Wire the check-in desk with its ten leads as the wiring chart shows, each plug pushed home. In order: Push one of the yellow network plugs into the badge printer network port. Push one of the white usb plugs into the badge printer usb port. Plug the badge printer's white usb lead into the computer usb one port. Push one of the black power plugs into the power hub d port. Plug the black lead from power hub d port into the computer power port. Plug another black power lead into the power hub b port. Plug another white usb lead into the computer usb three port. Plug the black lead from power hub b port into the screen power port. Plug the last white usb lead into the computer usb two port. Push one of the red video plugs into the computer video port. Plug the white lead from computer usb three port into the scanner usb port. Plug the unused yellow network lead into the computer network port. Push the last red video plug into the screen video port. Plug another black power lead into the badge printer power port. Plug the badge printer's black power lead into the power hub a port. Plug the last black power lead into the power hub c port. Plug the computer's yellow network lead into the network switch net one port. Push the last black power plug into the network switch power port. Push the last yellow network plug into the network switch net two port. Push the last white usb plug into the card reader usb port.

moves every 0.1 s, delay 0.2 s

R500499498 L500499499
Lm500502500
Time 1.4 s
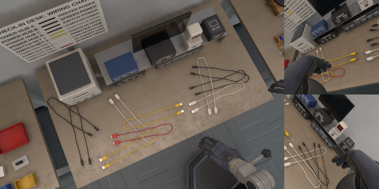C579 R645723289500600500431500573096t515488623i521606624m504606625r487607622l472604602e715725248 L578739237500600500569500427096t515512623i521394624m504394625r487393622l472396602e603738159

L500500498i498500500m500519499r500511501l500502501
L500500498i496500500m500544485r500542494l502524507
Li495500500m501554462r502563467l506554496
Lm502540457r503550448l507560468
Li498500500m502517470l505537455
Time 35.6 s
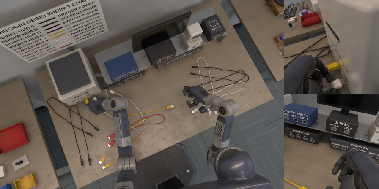C579 R555775297456588484466500594014t517526607i517567608m506544574r490540567l479539560e594783225 L436805300481591538591502541005t517468607i518440609m507454562r490456555l478458550e483776215

L498499502
Lt502483491i504517488r500501500l500501501
Lt502481489i504520486
Lt503478487i505522484
Lt504476484i506524481
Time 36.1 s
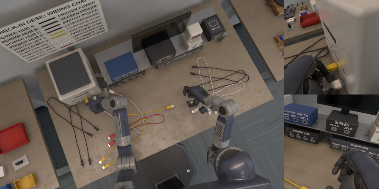C579 R555775297456588484466500594014t517526607i517567608m506544574r490540567l479539560e594783225 L435805300481591538591502541005t516467607i518440609m507454562r490457556l478458551e483775216

Lt505474483i505526479
Lt505473481i506527477
hold
L500500499
L500500497
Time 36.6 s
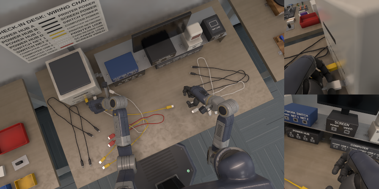C579 R555775297456588484466500594014t517526607i517567608m506544574r490540567l479539560e594783225 L435805300481591538591502541005t515467606i519440609m507454562r490457556l478459551e483775216

L501500495t506474482i506527478
L502499493t505478486i505524482r500499499l500499499
L502499494t504482489i504520485m500500498r500499498
Lt502486492i503516489
Lt502487493i503515490m500500499r499500500
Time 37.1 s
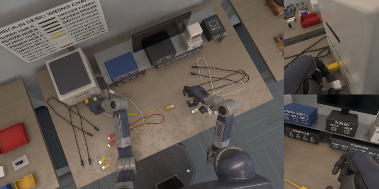C579 R555775297456588484466500594014t517526607i517567608m506544574r490540567l479539560e594783225 L436805298481591538591502541005t516467607i518440609m507454562r490456555l477458550e483777214

Lm500500501r500500501
hold
L500499499
L500500500502498500500
L500501500503495501500
L500501501503494501500
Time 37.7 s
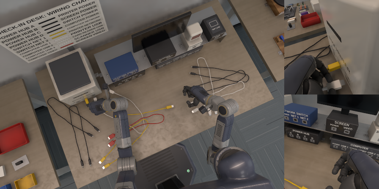C579 R555775297456588484466500594014t517526607i517567608m506544574r490540567l479539560e594783225 L436805298481590538591502541005t516467607i518440609m507454561r490456555l477458550e483776214

L499501501503496501500m500501501l501501501
L498500502502498501500
L498500502
L498499502
L499499502
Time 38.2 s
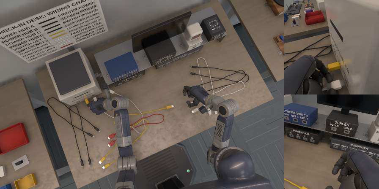C579 R555775297456588484466500594014t517526607i517567608m506544574r490540567l479539560e594783225 L435805300476588541588501548005t516467607i518440609m507455562r490456555l478458550e483776216

L499499502
Lt502484491i504517488
Lt502481490i504520486
Lt503478487i505522483
Lt504475484i506525480
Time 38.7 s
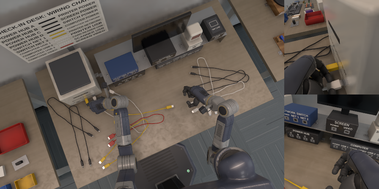C579 R555775297456588484466500594014t517526607i517567608m506544574r490540567l479539560e594783225 L435805301476588541588502548005t515467607i518440609m507455562r490456555l478459551e483775217

Lt505473481i506527477
L500500502
L499500503
Lt505473482
hold
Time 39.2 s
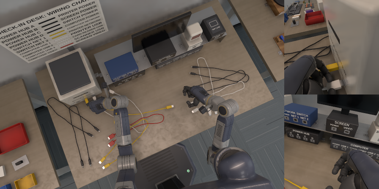C579 R555775297456588484466500594014t517526607i517567608m506544574r490540567l479539560e594783225 L435805301476588540588502548004t515467607i518440609m507455562r490456555l478459551e483775217

L499500503
hold
hold
L498499505
L498499506
L498499507
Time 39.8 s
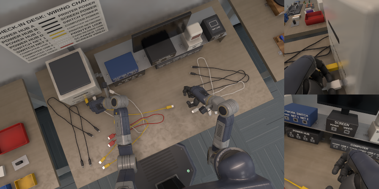C579 R556775297456588484466500594014t517526607i517567608m506544574r490540567l479539560e594783225 L434805301476588540587502548004t515467607i518440609m507455562r490456555l478459551e483775217

L497499508
hold
hold
hold
hold
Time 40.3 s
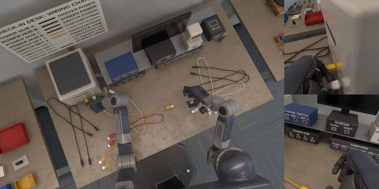C579 R556775297456588484466500594014t517526607i517567608m506544574r490540567l479539560e594783226 L434805302476588540587502549004t513466606i518440609m507455562r490456555l478459551e483774219

L499499506
L498499507
hold
Lt509473481i507527478
hold
hold
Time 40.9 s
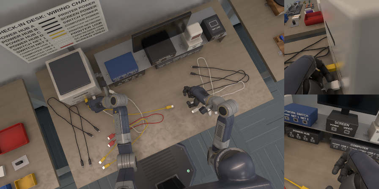C579 R556775297456588484466500594014t517526607i517567608m506544574r490540567l479539560e594783225 L434805302476589540587502549004t512466606i518439609m507455562r490456555l478459551e483774219

L499500505
hold
hold
L499500505
L499500506
hold
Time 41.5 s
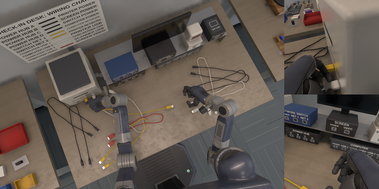C579 R555775297456588484466500594014t517526607i517567608m506544574r490540567l479539560e594783226 L433805303476588540587502548004t512466606i518439609m507455562r490456555l478459551e483774219

R497501501i500501500
R488503506500502500500e495501503 L500499501
R476505512500504500500e493502505 L501499496t507479487i505522485
R462508518500509500500e496501507 L500499495t502492496i502509496
R452511521500515500500 L501498494t499500500i500499500
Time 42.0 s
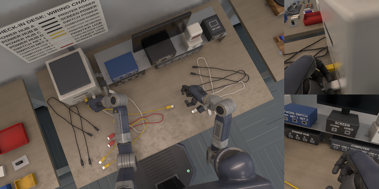C579 R550776300455588485468500595015t517526607i517568608m506544574r490540567l479539560e593783227 L434805303476588541588502548004t513466606i518439609m507455562r490456555l478459551e483774218

R449512522500519500500 L503490489t498502500i499498500
R448511523501521500500 L507482480t498503500i499496500
R449511523501523500500 L510478466500505500500t499505501i499495500
R449511523501525500500 L508479453500510500500t502505500i499495499m500501505r500501502l500501501
R447511521501526500500 L495480449500517499500t504503500i500497499m500502507r500503504l501502505
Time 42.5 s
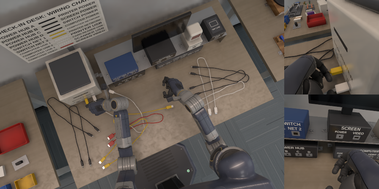C579 R523783314454589500503501600015t517526607i517568608m506544574r490540567l479539560e594781242 L436798294478588541589501545009t512470607i517436609m507455562r490456555l478459551e484778211

R446511517501526500500 L481480451500522499500i500499499m500501509r500501505l501501504
R446513507502525500500e453480544 L473480454500525499500t503501499m500500506r500503505l501501506
R446514495502525500500e445480531 L470481456500526499500t502500500m500499504r500503504
R447515484501524501500e438481518 L468480457500525500500t501500500r500502503l500501504
R449516476501522501500e435480506 L469480458501523501500m500500502r500500502l500500502
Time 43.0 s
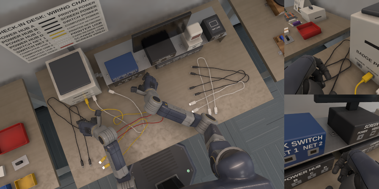C579 R493791321460589523549500587015t517526607i517568608m506544574r490540567l479539560e573771267 L427788268498589547600499505013t517473606i517433608m507457573r490461562l479461557e484785185

R449517472500519500500e434478496 L476485467501516501500
R451516473500516500500e436476487 L485489478500509501500r500499501
R463513478500511501500e451480485 L494494490500505500500r500499501
R477508485500505501500 L499498497r500499501
R490504493 Lr500500501
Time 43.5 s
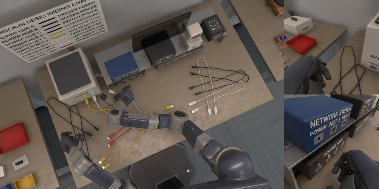C579 R467800308469588536575500566015t517526607i517568608m506544574r490540567l479539560e539760265 L416781253510588547598500479013t517473607i517433608m507457574r490460565l478461559e484785184

hold
hold
hold
hold
R501499499
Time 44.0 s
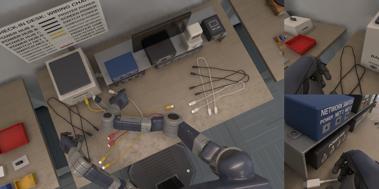C579 R464801307469588536575500566015t517526607i517568608m506544574r490540567l479539560e536758263 L416781253510588546598500479013t517473607i517433608m507457574r490460566l478461559e484785184

hold
R502499500
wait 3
R497502503501497501500t500498499i500501500
R492505508502494501500
R490506510503491502500
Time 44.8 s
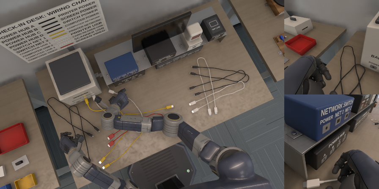C579 R463801307468588535574500567015t517526607i517568608m506544574r490540567l479539560e537758263 L416781253510588546598500479013t517473607i517433608m507457574r490460566l478461559e484785184

R490507509503490503500
R493511508502492503500
R496514506501495502500
R498512502
R499507499
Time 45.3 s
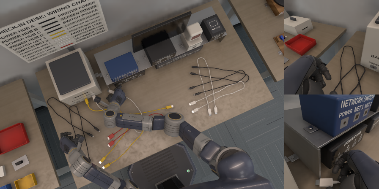C579 R458807312460585534564500577017t517524606i517569608m506544574r490540567l479539560e538759264 L416781253510588546598500479013t517473607i517433608m507457574r490460566l478461559e484785184

R499503497
R498502496
R499500497
R500500498r500500499
hold
